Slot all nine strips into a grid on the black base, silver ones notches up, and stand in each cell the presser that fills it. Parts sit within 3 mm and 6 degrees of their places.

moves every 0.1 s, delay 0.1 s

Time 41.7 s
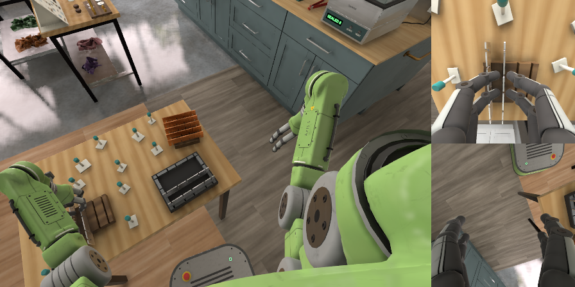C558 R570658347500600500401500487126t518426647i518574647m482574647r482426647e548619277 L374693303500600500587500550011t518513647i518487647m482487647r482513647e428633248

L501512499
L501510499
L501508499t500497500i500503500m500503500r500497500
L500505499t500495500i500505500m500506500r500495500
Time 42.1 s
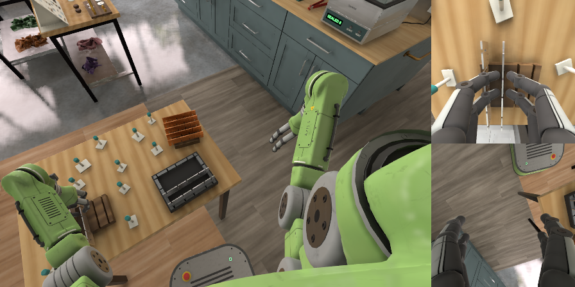C558 R570658347500600500401500487126t518426647i518574647m482574647r482426647e548619277 L374698303500600500587500550010t518512647i518487647m482487647r482513647e428634248

Lt500495500
L500501499t500494500i500505500m500506500r500495500
Li500505500m500501500r500495500
Lt500495497i500506497m500508496r500494497
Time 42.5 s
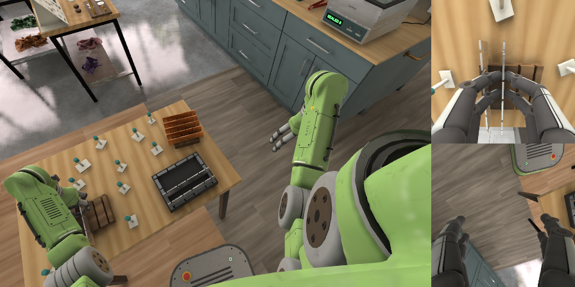C558 R570658347500600500401500487126t518426647i518574647m482574647r482426647e548619277 L374699303500600500587500550000t518508647i518491647m482492648r482508647e428634248

Lt500486492i500521489m500523488r500480489
Lt500477486i500532478m500534477r500469479
Lt500475484i500535475m500537474r500466476
L500495499m500536475
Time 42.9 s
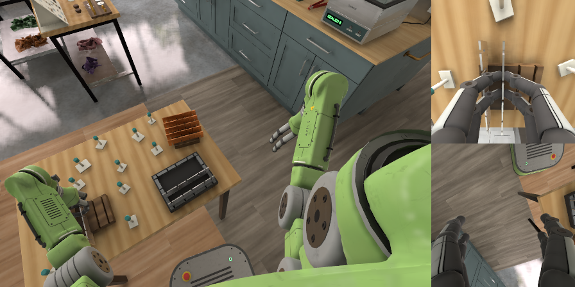C558 R570658347500600500401500487126t518426647i518574647m482574647r482426647e548619277 L374699303500600500587500550000t518506646i518493646m482494646r482506646e429634248

L500489499i500534477
L500480499t500476485
L501470499
L505467501500497499500
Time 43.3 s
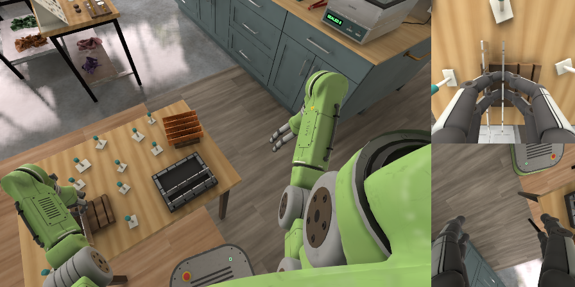C558 R570658347500600500401500487126t518426647i518574647m482574647r482426647e548619277 L374694303499600500587500550000t518506646i518493646m482494646r482506646e429633247

L512472504500493499500
L525481509500486499500
L539487514500479500500
L552492518499472500500
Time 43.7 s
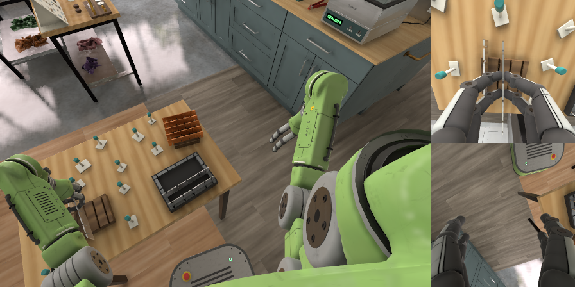C558 R570658347500600500401500487126t518426647i518574647m482574647r482426647e548619277 L381683305500600501579499561000t518506646i518493646m482494646r482506646e432632247

L559494521499468499500
L562495523500466499500
L563497523500465499500
L563499522500465499500
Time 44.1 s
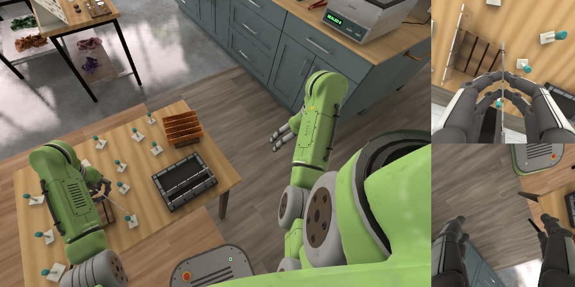C558 R570658347500600500401500487126t518426647i518574647m482574647r482426647e548619277 L405681314499600500544500590000t519506646i518493646m482494646r482506646e440634246

L563499523500465499500
L562500523501466499500
L561500522501467499500
L557501520501469499500
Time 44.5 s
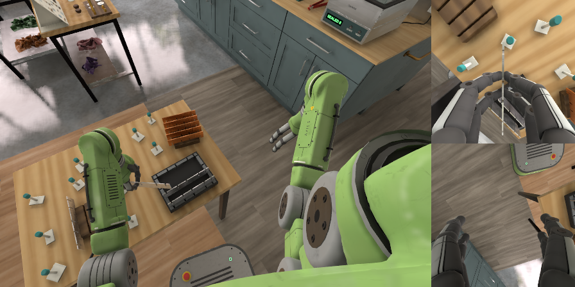C558 R570658347500600500401500487126t518426647i518574647m482574647r482426647e548619277 L433681324499600500491500600000t518506646i518493646m482494646r482506646e445636250

L552502519500471499500
L545504516500475499500
L538504514501479499500
L529506511501483499500
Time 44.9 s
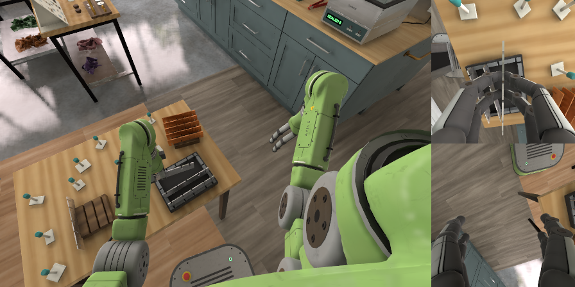C558 R569658347500600500401500487126t518426647i518574647m482574647r482426647e548619277 L451683330499600499459500591000t518506646i518493646m482494646r482506646e449637256

L521508507501487499500
L513510503500492499500
L505509501
L501506500
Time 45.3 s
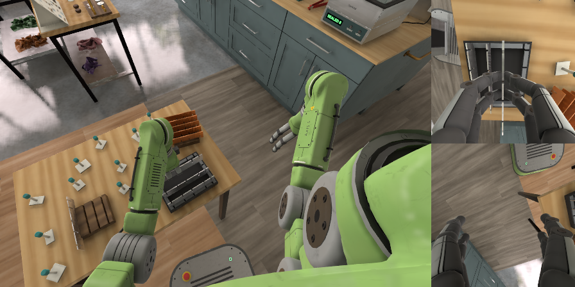C558 R569658347500600500401500487126t518426647i518574647m482574647r482426647e548619277 L459686333499600499445500584000t518505646i518493646m482494646r482506646e451638258

hold
hold
hold
L499499499
hold
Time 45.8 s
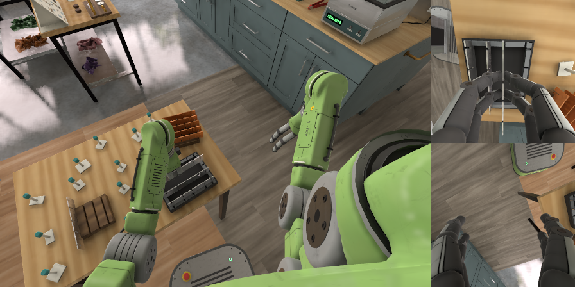C558 R569658347500600500401500487126t518426647i518574647m482574647r482426647e548619277 L459688333500600500445500584000t518505646i518493646m482494646r482506646e451638258

L498499499
hold
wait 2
L500503498502501499500
L500508498502502499500
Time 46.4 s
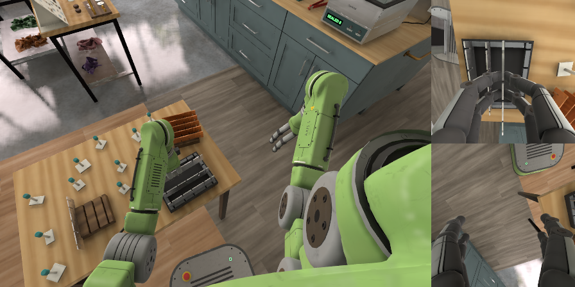C558 R569658347500600500401500487126t518426647i518574647m482574647r482426647e548619277 L459688333500600501446500584000t518505646i518493646m482494646r482506646e451639257

L499513498502502499500
L499514499502501498500
L499515499
L499514499
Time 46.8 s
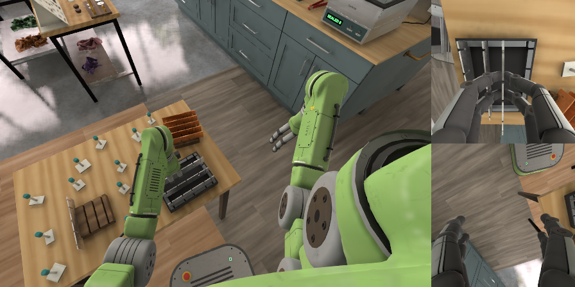C558 R569658347500600500401500487126t518426647i518574647m482574647r482426647e548619277 L459694333502600502447499585000t519505646i518493646m482494646r482506646e451641255

L499510499
L499507498
L499503498
L498502498
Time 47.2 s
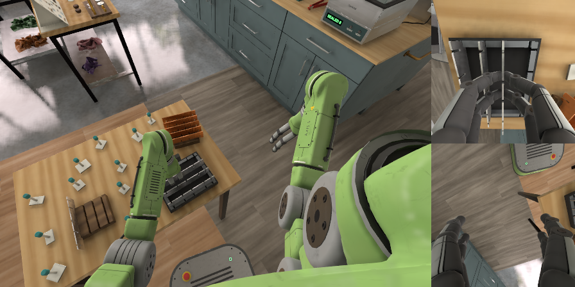C558 R569658347500600500401500487126t518426647i518574647m482574647r482426647e548619277 L458697333502600503447499585000t519505646i518493646m482494646r482506646e450641255

hold
L499501498
L500502499500500501500
L500503499499500502500
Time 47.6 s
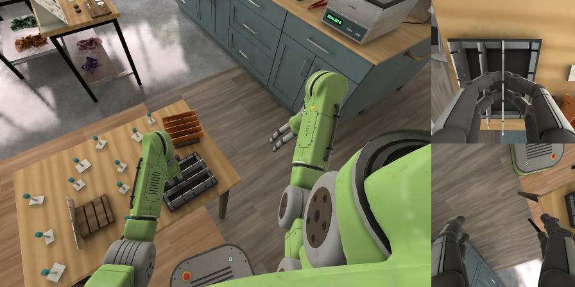C558 R569658347500600500401500487126t518426647i518574647m482574647r482426647e548619277 L458698333501600502447499585000t519505646i518493646m482494646r482506646e450642255

L501502500
L501501500499500501500
hold
hold
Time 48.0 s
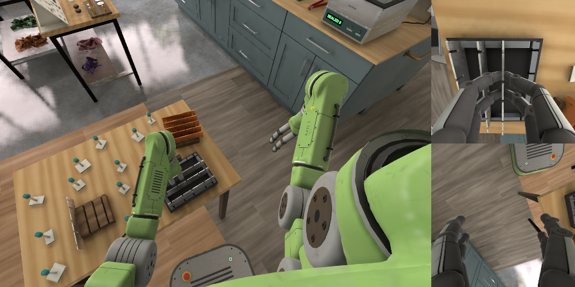C558 R569658347500600500401500487126t518426647i518574647m482574647r482426647e548619277 L459699333500600501447499585000t519505646i518493646m482494646r482506646e451641256

hold
L499503499
L500506499t500482490i500527484m500528483r500473484
L500505499t500494497i500510496m500510496r500490496
L500502499t500501500i500499500m500499500r500501500
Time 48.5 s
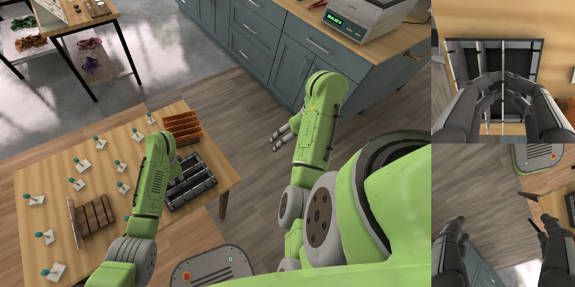C558 R569658347500600500401500487126t518426647i518574647m482574647r482426647e548619277 L459701333500600501447499585000t519506646i518493646m482494646r482506646e451641256

Lt500501500i500499500r500501500
Lt500501500i500499500m500499500r500501500
Lt500502500i500498500m500498500r500502500
Lt500503499i500497499m500497499r500503499
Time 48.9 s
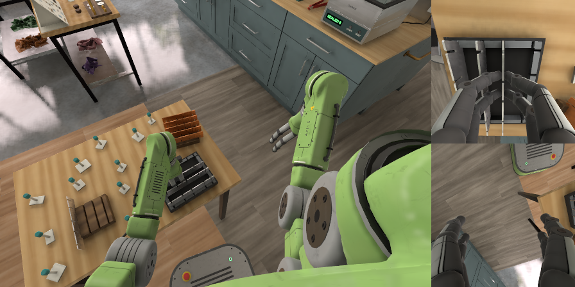C558 R569658347500600500401500487126t518426647i518574647m482574647r482426647e548619277 L459701333500600501447499585002t519509646i518490646m482491647r482509646e451641256

L499500499
L499497499t500502500i500499500m500498500r500502500
L499491499i500499501m500498501
L500483499t500502501i500499501m500498501r500502501
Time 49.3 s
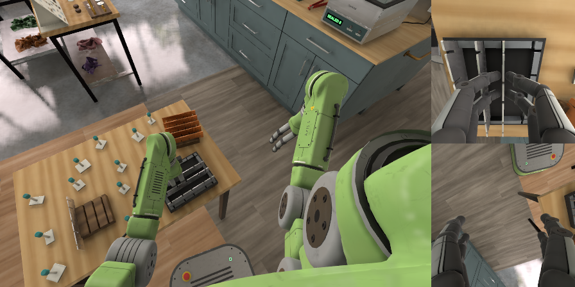C558 R570658347500600500401500487126t518426647i518574647m482574647r482426647e548619277 L459700333500600501447499585007t519511646i518488646m482488646r482512646e451641256

L499475498500499500500
L494473495500497500500i500499500
L482478489500491500500
L468486480499483500500
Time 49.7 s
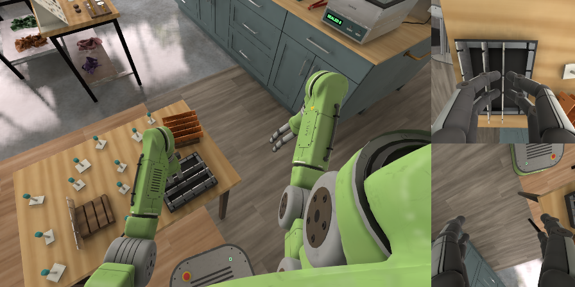C558 R569658347500600500401500487126t518426647i518574647m482574647r482426647e548619277 L457691332500600502444499583009t519513646i518487646m482487647r482513646e450640254

L455491473499477500500
L448494469499473500500
L444496466499471500500
L443498465499470500500
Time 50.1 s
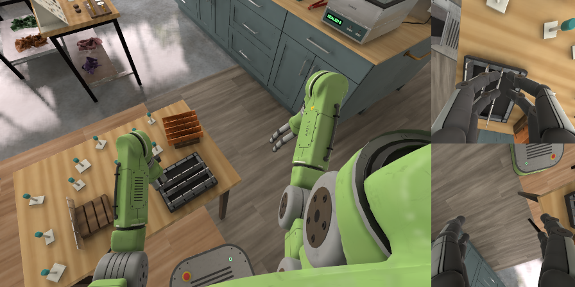C558 R570658347500600500401500487126t518426647i518574647m482574647r482426647e548619277 L439688322500600501420500561010t519513646i518487646m482487647r482513646e446642245

L442499465499469500500
L442500465499469501500
L442500465499470501500
L442501465499470501500
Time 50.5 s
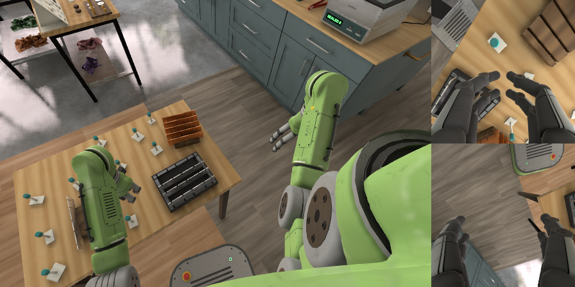C558 R570658347500600500401500487126t518426647i518574647m482574647r482426647e548619277 L416687308501600501402500522010t519513646i518487646m482487647r482513646e443643238

L443502466499470501500
L446503467499471501500
L451504470499474500500
L456504474500477501500
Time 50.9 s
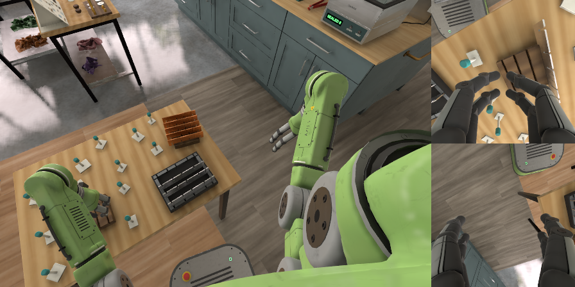C558 R570658348500600500401500487126t518426647i518574647m482574647r482426647e548619278 L393688295501600501402501482010t519513646i518487646m482487647r482513646e440643237

L462505477500480501500
L469505480499484501500
L476506484499487500500
L482506489499491501500
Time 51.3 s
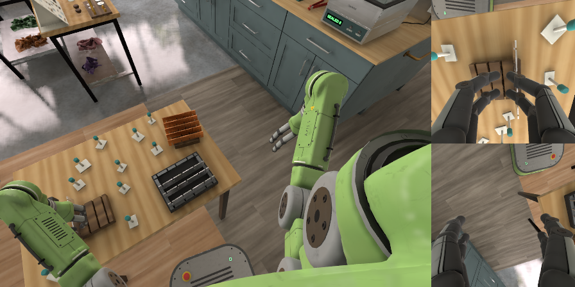C558 R570658348500600500401500487126t518426647i518574647m482574647r482426647e548619278 L379690287501600501410501457010t519513646i518487646m482487647r482513646e435643238

L489505493500494501500
L495504496
hold
hold
